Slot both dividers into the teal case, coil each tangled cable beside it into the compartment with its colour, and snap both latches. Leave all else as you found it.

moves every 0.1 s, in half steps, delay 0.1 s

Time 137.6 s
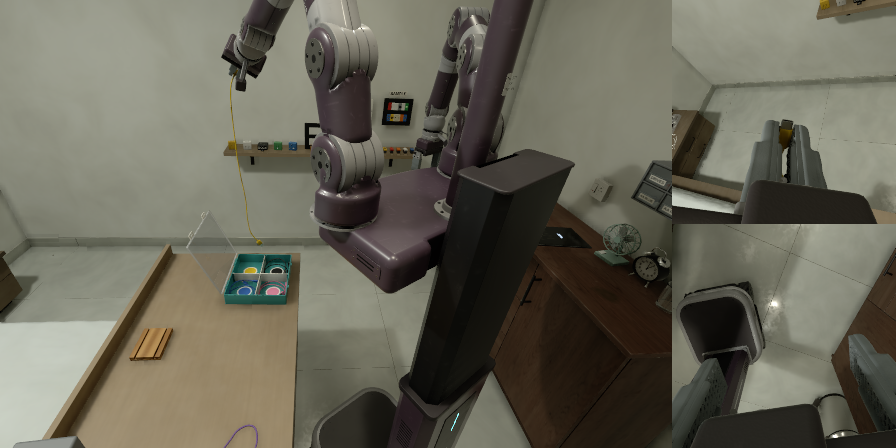C532 R585617535500600500581500559094e584500498 L429533504453546576583552520009e492475409

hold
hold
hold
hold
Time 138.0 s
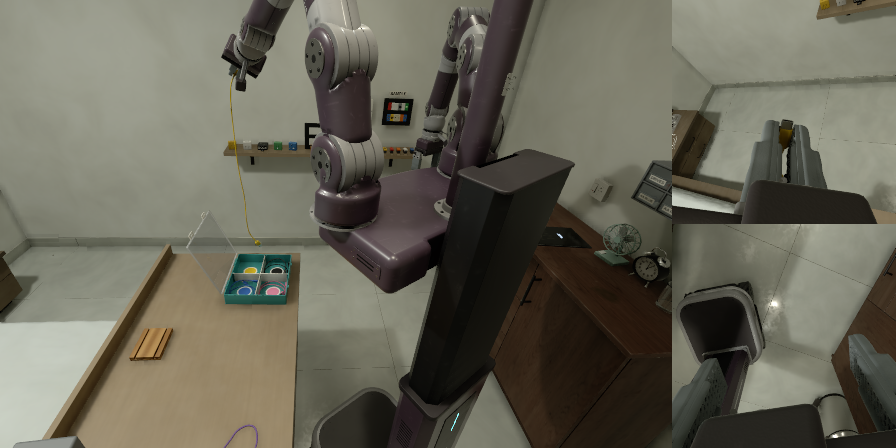C532 R585617535500600500581500559094e584500498 L429533504453546576583552520009e492475409

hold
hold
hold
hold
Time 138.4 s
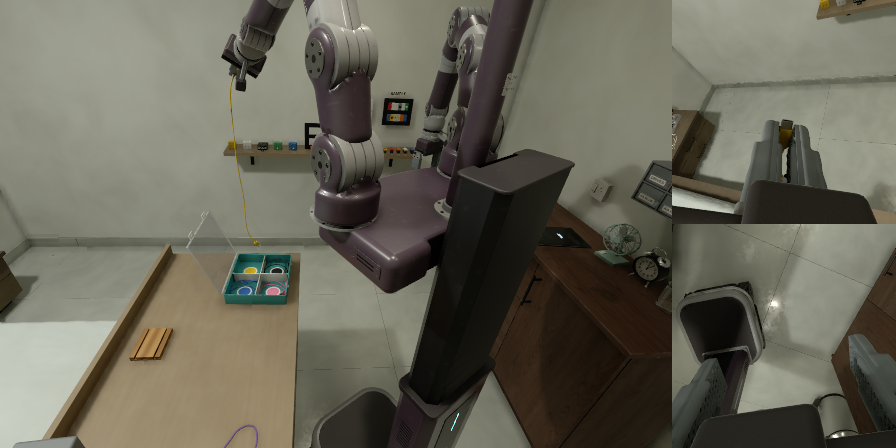C532 R585617535500600500581500559094e584500498 L429533504453546576583552520009e492475409

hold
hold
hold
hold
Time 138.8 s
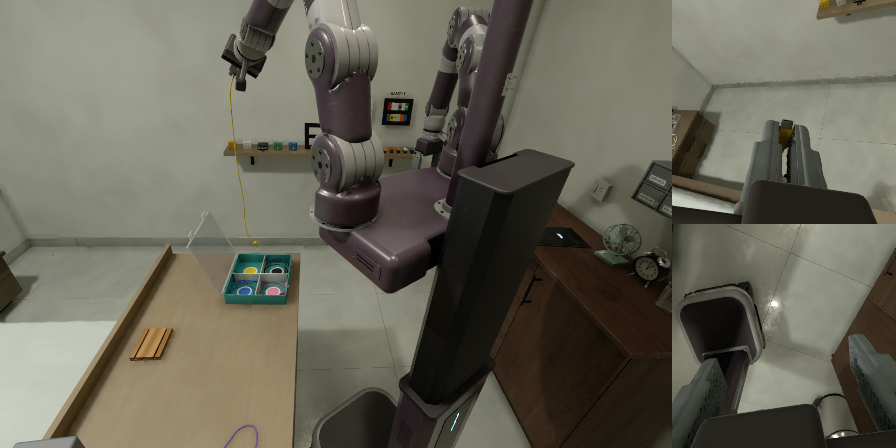C532 R585617535500600500581500559094e584500498 L429533504453546576583552520009e492475409

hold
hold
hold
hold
